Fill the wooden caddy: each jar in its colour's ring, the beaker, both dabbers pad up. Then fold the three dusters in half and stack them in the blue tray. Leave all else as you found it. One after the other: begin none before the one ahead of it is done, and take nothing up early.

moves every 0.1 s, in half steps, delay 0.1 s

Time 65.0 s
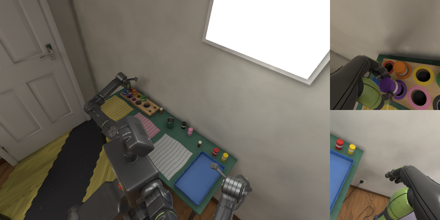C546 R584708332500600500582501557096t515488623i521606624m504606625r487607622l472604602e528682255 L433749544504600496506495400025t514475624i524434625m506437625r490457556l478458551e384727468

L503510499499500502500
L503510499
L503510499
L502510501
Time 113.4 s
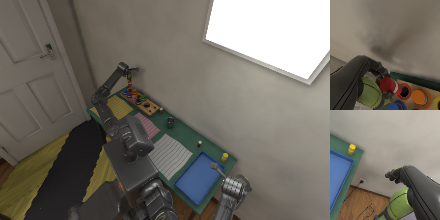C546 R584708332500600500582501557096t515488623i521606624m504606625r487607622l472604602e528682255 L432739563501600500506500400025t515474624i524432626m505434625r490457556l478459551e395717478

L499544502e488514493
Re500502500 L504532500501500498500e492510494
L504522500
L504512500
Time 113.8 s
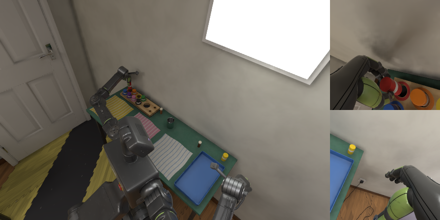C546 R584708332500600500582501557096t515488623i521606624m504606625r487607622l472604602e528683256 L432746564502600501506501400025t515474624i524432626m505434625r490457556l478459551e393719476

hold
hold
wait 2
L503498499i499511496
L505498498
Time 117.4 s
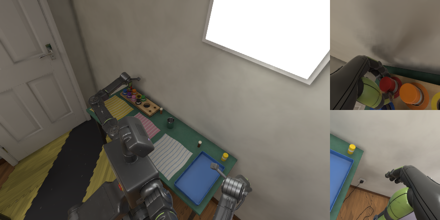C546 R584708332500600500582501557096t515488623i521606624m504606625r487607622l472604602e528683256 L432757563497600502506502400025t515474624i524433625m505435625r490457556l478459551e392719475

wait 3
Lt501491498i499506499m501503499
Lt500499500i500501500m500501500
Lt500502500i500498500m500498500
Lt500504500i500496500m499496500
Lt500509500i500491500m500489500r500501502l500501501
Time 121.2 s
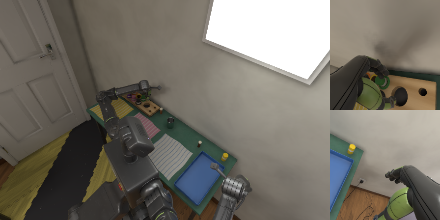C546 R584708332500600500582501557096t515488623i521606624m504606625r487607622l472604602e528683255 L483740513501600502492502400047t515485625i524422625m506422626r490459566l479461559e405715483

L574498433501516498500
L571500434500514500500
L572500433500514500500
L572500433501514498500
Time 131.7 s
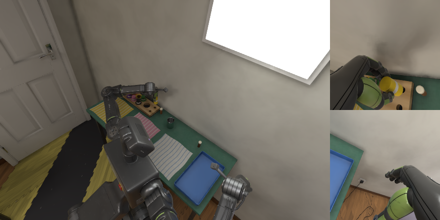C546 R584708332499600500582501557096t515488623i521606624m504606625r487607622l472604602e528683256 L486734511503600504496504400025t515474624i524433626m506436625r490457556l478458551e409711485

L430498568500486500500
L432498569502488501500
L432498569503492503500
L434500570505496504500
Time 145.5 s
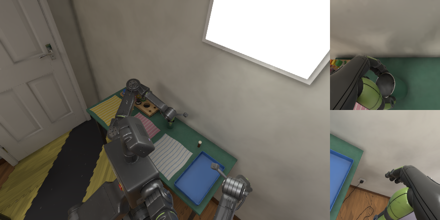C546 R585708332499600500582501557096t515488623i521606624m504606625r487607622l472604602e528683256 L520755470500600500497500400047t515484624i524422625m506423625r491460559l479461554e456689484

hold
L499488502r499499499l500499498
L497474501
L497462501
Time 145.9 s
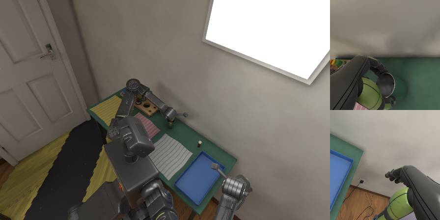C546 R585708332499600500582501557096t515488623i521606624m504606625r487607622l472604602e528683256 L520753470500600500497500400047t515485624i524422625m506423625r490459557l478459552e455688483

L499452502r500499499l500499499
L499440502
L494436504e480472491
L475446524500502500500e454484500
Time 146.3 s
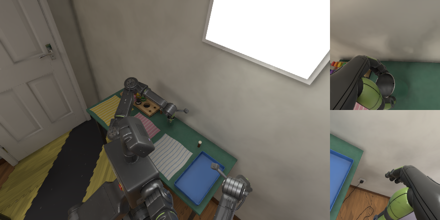C546 R585708332499600500582501557096t515488623i521606624m504606625r487607622l472604602e528683256 L519742470500600500497500400047t515485624i524422625m506423625r490458556l478458551e452683482

L454464548500504500500e428506511
L438484565500506500500e408528518
L431494571500506500500e402540515
L429498570500506500500e402548511
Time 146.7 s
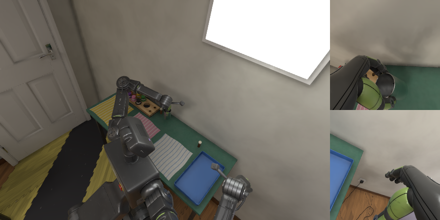C546 R585708332499600500582501557096t515488623i521606624m504606625r487607622l472604602e528683256 L509736481500600500494500400047t515485624i524422625m506423625r490458556l478458551e433688485

L429500570500506500500e407552504
L431500571500504500500
L431500571500504500500
L431500571502506501500
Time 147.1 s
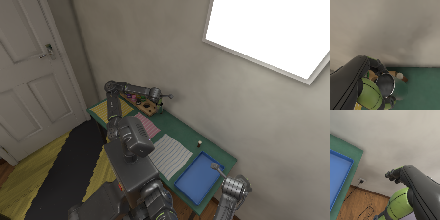C546 R584708332499600500582501557096t515488623i521606624m504606625r487607622l472604602e528683256 L492736498500600499489499401047t515485624i524422625m506423625r490458556l478458551e414701485

L434498570502506501500
L436498564500506500500
L442500560
L453508550502504501500
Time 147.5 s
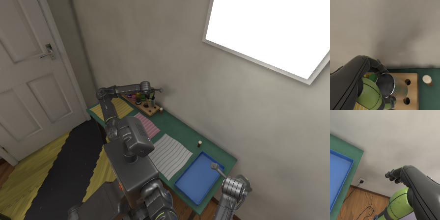C546 R584708332499600500582501557096t515488623i521606624m504606625r487607622l472604602e528683256 L479736511501600499485499401047t515485624i524422625m506423625r490458556l478458551e401713481

L464518539
L480528522
L492532508
L499528502
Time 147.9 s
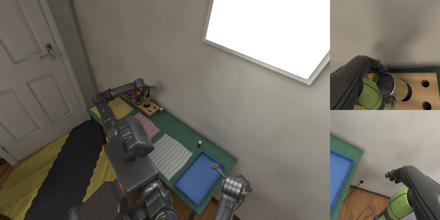C546 R584708332500600500582501557096t515488623i521606624m504606625r487607622l472604602e528683256 L472741518500600500484500401047t515485624i524422625m506423625r490458556l478458551e397719479

L502520501
hold
hold
L503498499
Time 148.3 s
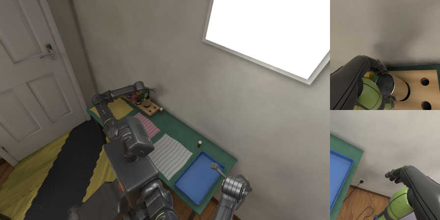C546 R584708332500600500582501557096t515488623i521606624m504606625r487607622l472604602e528683256 L472745518500600500484500401047t515485624i524422625m506423625r490458556l478458551e396720478

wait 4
L503498499
hold
hold
L502498501
hold
L502500501499500502500
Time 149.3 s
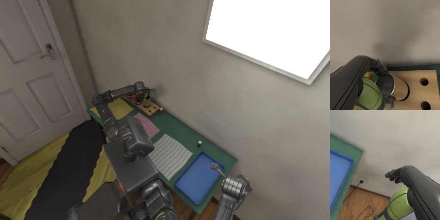C546 R584708332500600500582501557096t515488623i521606624m504606625r487607622l472604602e528683256 L472745518500600500484500401047t515485624i524422625m506423625r490458556l478458551e396719478

L504504502
L503506503498500504500
L503508503
L502508501
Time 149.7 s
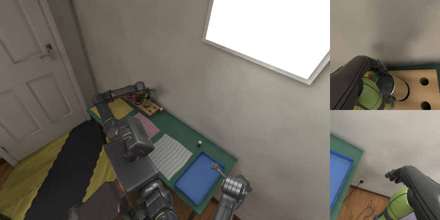C546 R584708332500600500582501557096t515488623i521606624m504606625r487607622l472604602e528683256 L472746518498600499484499401047t515485624i524422625m506423625r490458556l478458551e397719479

L502508501
L500508500
L500510500
L503510499
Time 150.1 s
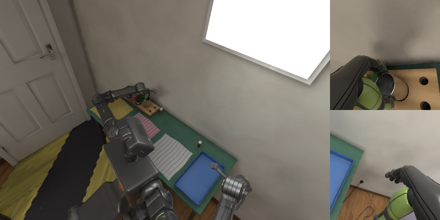C546 R584708332500600500582501557096t515488623i521606624m504606625r487607622l472604602e528683256 L472748518498600499484499401047t515485624i524422625m506423625r490458556l478458551e396719478

L503510499
L502508501
L500508500
L500508500
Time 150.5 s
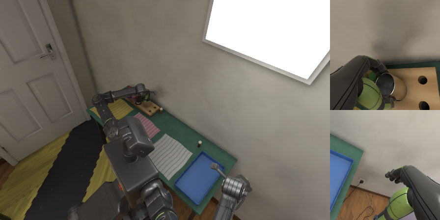C546 R584708332500600500582501557096t515488623i521606624m504606625r487607622l472604602e528683256 L472751518498600499484499401047t515485624i524422625m506423625r490458556l478458551e396720478

L502510501
L502508501
L502508501
L503506499
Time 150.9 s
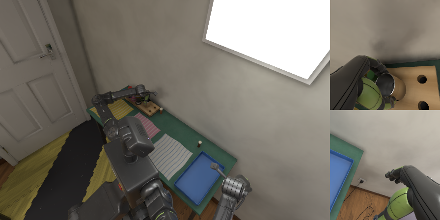C546 R584708332500600500582501557096t515488623i521606624m504606625r487607622l472604602e528683256 L472753519498600499484499401047t515485624i524422625m506423625r490458556l478458551e395720478

L501506498t502485498i498508499r500499500
L502498501
hold
hold
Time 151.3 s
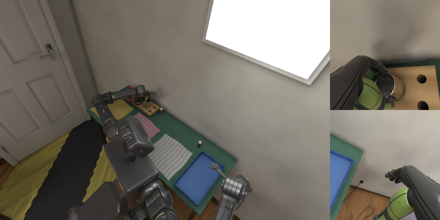C546 R584708332500600500582501557096t515488623i521606624m504606625r487607622l472604602e528683256 L472753518498600499484499401047t516485624i523422625m506423625r490457556l478458551e396720478

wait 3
L500500500t500492499i500504500m500504499
Lt500499500i500501500m500501500
Lt500502500i500498500m500498500
Lt500504500i500496500m500496500
Lt500509500i500491500m500489500r500501502l500501501
Lt499509500i500491500m500489500l500502504
Lt499506500m500493500r500502506l501503504
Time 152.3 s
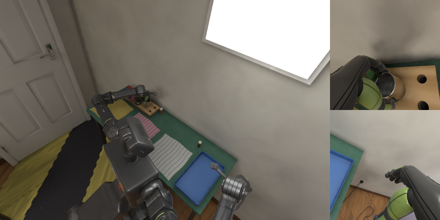C546 R584708332500600500582501557096t515488623i521606624m504606625r487607622l472604602e528683256 L472753518498600499484499401061t516492624i523415625m506415626r490458557l478459551e395720478

Li501498500r500501504l501501505
hold
Lr500500502l500500503
Lr500500502
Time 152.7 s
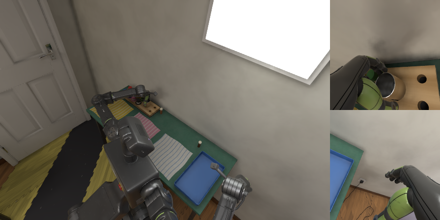C546 R584708332500600500582501557096t515488623i521606624m504606625r487607622l472604602e528683256 L472753518498600499484499401069t515496624i524411625m506411626r490459562l479460557e395720478

Lr500500502l500500502
Lr500500502
L502494501r500500502
L503484499
L503472499r500501501l501501501
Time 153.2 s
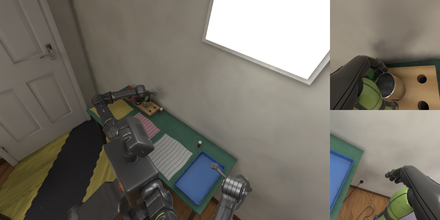C546 R584708332500600500582501557096t515488623i521606624m504606625r487607622l472604602e528683256 L472752518498600499484499401069t515496624i524411625m506411626r490459565l478460559e396720478

L502466501
L508464497t500489500i500510500m500511500
L522466490t500488500i500512500m500512500
L535474484500498500500t500489500i500511500m500512500
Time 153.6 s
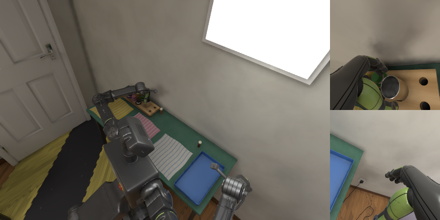C546 R584708332500600500582501557096t515488623i521606624m504606625r487607622l472604602e528683256 L473745518498600499484499401059t515490625i524417626m506417626r490460566l479461560e398717480

L544488477500496500500t500491500
L549498475t500498500i500505500m500505500
L552500474501498498500t500498500i500504500
L552502474499496497500i500501500
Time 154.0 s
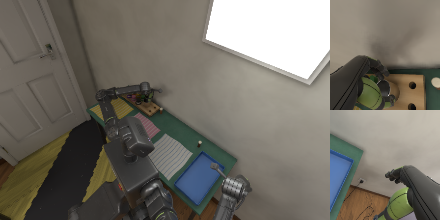C546 R584708332500600500582501557096t515488623i521606624m504606625r487607622l472604602e528683256 L484743512499600500486499401040t515482625i524427626m506427626r490460566l479461560e406710483

L550502473t500494499i500503499m500503499r500500499l500499499
L549500475500496500500t500498500i500502500m500502500r499500500e545462511
L551500476t500493499i499504500m500504499r500500499e548462509
L549506477501498498500t500501500i500499500m500499500r500500501
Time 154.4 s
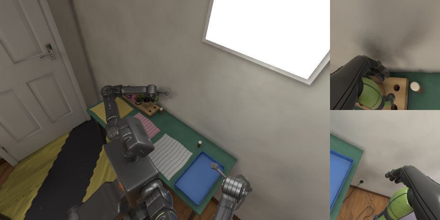C546 R584708332500600500582501557096t515488623i521606624m504606625r487607622l472604602e528683256 L494743507499600499489499401034t515478624i524429625m506429625r490460565l479461559e416703486

L539522480501498498500t500501500l500500501
L528536486
L513544495
L503544499
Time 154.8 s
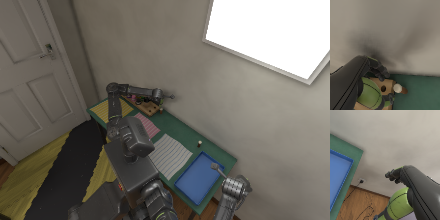C546 R584708332499600500582501557096t515488623i521606624m504606625r487607622l472604602e528683256 L502749503500600500490500401035t515478624i524428625m506428625r490460566l479461560e422702488

L500540500
L500534500
L500528500
L500522500
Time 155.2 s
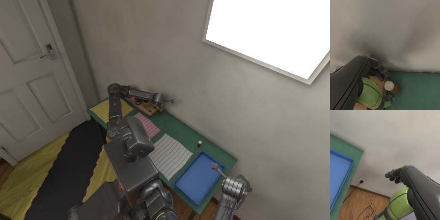C546 R584708332499600500582501557096t515488623i521606624m504606625r487607622l472604602e528683256 L502758503500600500490500401035t515478624i524428625m506428625r490460566l479461560e423704488

L499514502
L499510502500498500500
hold
hold
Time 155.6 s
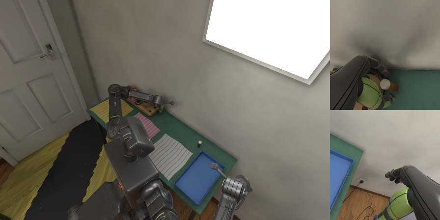C546 R584708332499600500582501557096t515488623i521606624m504606625r487607622l472604602e528683256 L502761503500600500491500400035t515478624i524428625m506428625r490460566l479461560e423705488

hold
Lt500495500i500504500m500505500
hold
Li500504500m500505500
Lt500497500i500504500m500505500
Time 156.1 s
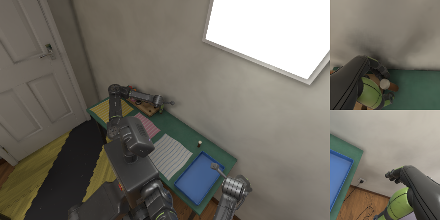C546 R584708332499600500582501557096t515488623i521606624m504606625r487607622l472604602e528683256 L502761503500600500491500400026t515474624i524432625m506433625r490460566l479461560e423705488

Lt500497500i500504500m500505500
Lt500497500i500504500m500505500
Lt500496500i500504500m500505500
Lt500496500i500504500m500505500
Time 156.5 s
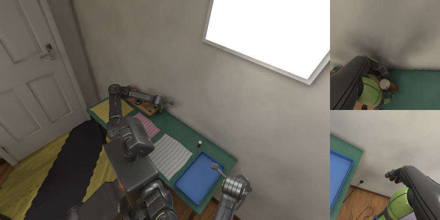C546 R584708332499600500582501557096t515488623i521606624m504606625r487607622l472604602e528683256 L502761503500600500491500400019t515471624i524436625m506438625r490460566l479461560e423705488

Li500504500m500505500
Lt500496500i500504500m500505500
Lt500501500i500505500m500505500
Lt500499500i499500500m500501500
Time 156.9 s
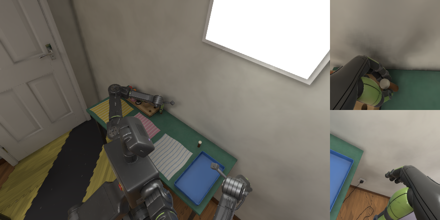C546 R584708332499600500582501557096t515488623i521606624m504606625r487607622l472604602e528683256 L502761503500600500491500400011t515468625i524440625m506444626r490460566l479461560e423705488

Lt500494498i499501499m500501498r500500499l500500499
Lt501489497i499502499m500502498r500500497l500500497
Ll501500497
Lt500492498i499505499m500504499r500500497
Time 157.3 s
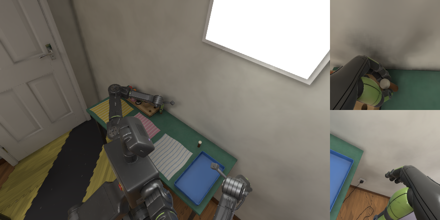C546 R584708332499600500582501557096t515488623i521606624m504606625r487607622l472604602e528683256 L502761503500600500491500400010t516467624i524439625m506444625r490460564l478460558e423705488

Lr500500497l501499498
Lr500500497l500500498
Lr500500497l500500498
Lr500500497l500500498
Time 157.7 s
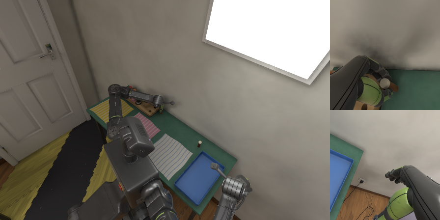C546 R584708332499600500582501557096t515488623i521606624m504606625r487607622l472604602e528683256 L502761503500600500491500400010t515467624i523440626m506445625r490460561l479460555e423705488

hold
L500494500r500499497l500499498
L500484500
L500472500
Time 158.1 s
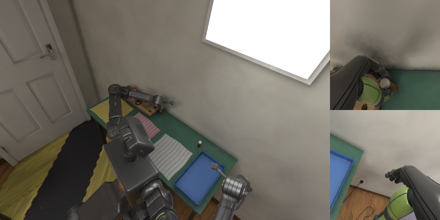C546 R584708332499600500582501557096t515488623i521606624m504606625r487607622l472604602e528683256 L502760503500600500491500400010t515467624i523440626m506445625r490460558l479459553e423705488

L500462500r500499499l500499498
L494456504500502500500
L481456514
L466468525503502499500r499498499
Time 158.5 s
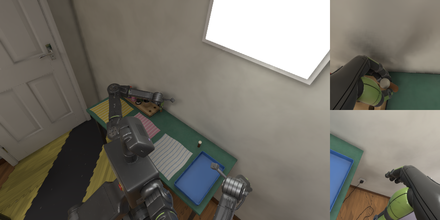C546 R584708332499600500582501557096t515488623i521606624m504606625r487607622l472604602e528683256 L501752504500600500490500401010t515467624i523440626m506445625r490459557l478458551e420704487

L457484530503504497500
L455496529503504497500
L461502525503502497500
L473506519
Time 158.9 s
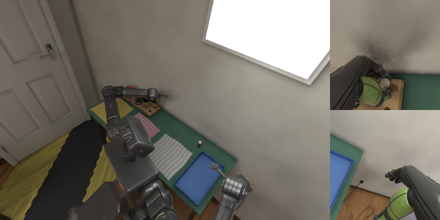C546 R584708332499600500582501557096t515488623i521606624m504606625r487607622l472604602e528683256 L492749510502600502488502401010t515467624i523440626m506445625r490457556l478458551e409709485

L487510510501502498500
L496510505
hold
L500500500
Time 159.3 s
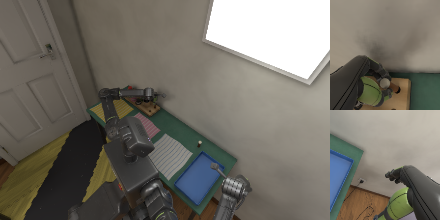C546 R584708332499600500582501557096t515488623i521606624m504606625r487607622l472604602e528683256 L489750512504600503487503401010t515467624i523440626m506445625r490457556l478458551e407712484

hold
hold
L502500501502500501500
L502502501
L500506500504500502500
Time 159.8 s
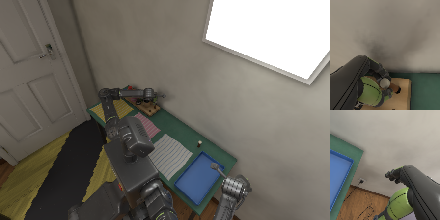C546 R584708332499600500582501557096t515488623i521606624m504606625r487607622l472604602e528683256 L489751512503600504487504401010t515467624i523440626m506445625r490457556l478458551e407712484

L500508500
L500508500
L500510500
L500510500
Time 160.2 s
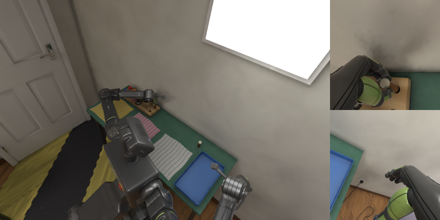C546 R584708332499600500582501557096t515488623i521606624m504606625r487607622l472604602e528683256 L488753512503600505487505401010t515467624i523440626m506445625r490457556l478458551e407712484

L500510500
L502510501
L502510501
L502510501
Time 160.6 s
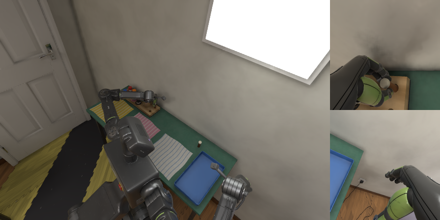C546 R584708332499600500582501557096t515488623i521606624m504606625r487607622l472604602e528683256 L489755512503600505487505401010t515467624i523440626m506445625r490457556l478458551e407713484

L500510500
L500510500
L500510500
L502510501
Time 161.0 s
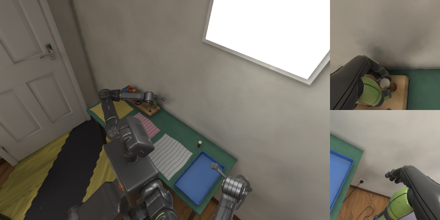C546 R584708332499600500582501557096t515488623i521606624m504606625r487607622l472604602e528683256 L488758512503600505487505401010t515467624i523440626m506445625r490457556l478458551e406713484

L502510501
L502508501
L501506498
L500498500
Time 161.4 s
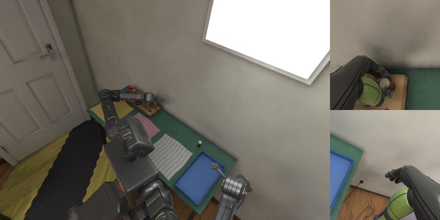C546 R584708332500600500582501557096t515488623i521606624m504606625r487607622l472604602e528683256 L489759512503600505487506401009t515467624i523440626m506445625r490457556l478458551e406713484

hold
hold
hold
hold
hold
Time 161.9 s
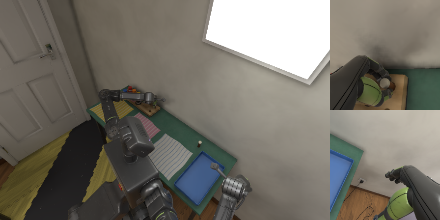C546 R584708332499600500582501557096t515488623i521606624m504606625r487607622l472604602e528683256 L488759512503600505487505401009t515467624i523440626m506445625r490457556l478458551e406713484

Lt500496499i500503499m500501499
Lt500499500i500501500m500501500
Lt500502500i500498500m500498500
Lt500504500i499496500m500496500
Lt500508500i500492500m500488500r500501501l500501501
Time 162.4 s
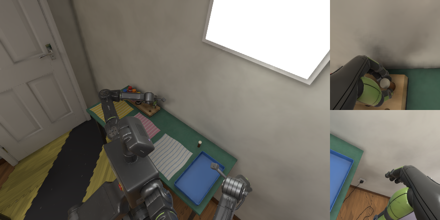C546 R584708332499600500582501557096t515488623i521606624m504606625r487607622l472604602e528683256 L488759512503600505487505401013t515469624i524438626m506444625r490457556l478458551e406713484

Lt500511500i500489500m500484500r500501502
Lt500507500i500492500m500488500r500502506l501502505
Lr500501504l501501504
Lm500499500l501502504
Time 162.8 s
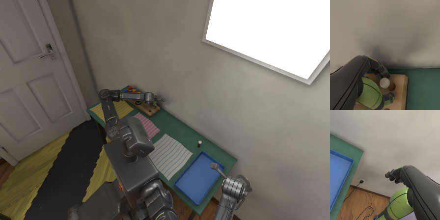C546 R584708332499600500582501557096t515488623i521606624m504606625r487607622l472604602e528683256 L488759512503600505487505401035t515478624i523428626m506428625r490459560l478460554e406713484

Lr500502503l500501504
Li500501500r500502503l500500504
Lr500501503
hold
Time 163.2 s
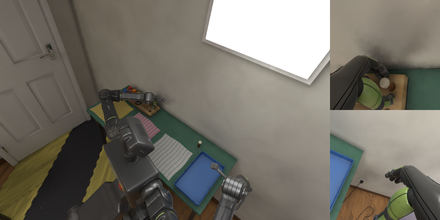C546 R584708332499600500582501557096t515488623i521606624m504606625r487607622l472604602e528683256 L488759512503600505487505401035t515479624i523428626m506428625r490461564l478461559e406713484

Lr500499501
Lr500499501
L501496498r500499501
L501482498
L502468501r500500501
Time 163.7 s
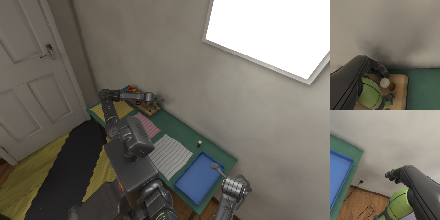C546 R584708332499600500582501557096t515488623i521606624m504606625r487607622l472604602e528683256 L488756512503600505487505401035t515479624i523428626m506428625r490460565l478461559e406713484

L502458501
L507454494
L519456482500504500500
L534464466500508500500
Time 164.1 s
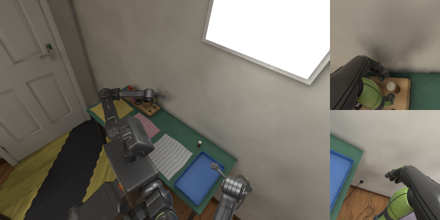C546 R584708332500600500582501557096t515488623i521606624m504606625r487607622l472604602e528683256 L490748510503600505485505401035t515479624i523428626m506428625r490460566l478461559e408711484

L547480450499512502500
L558494440499514502500
L567500433499516502500e564462512
L572500428499516502500e570458510
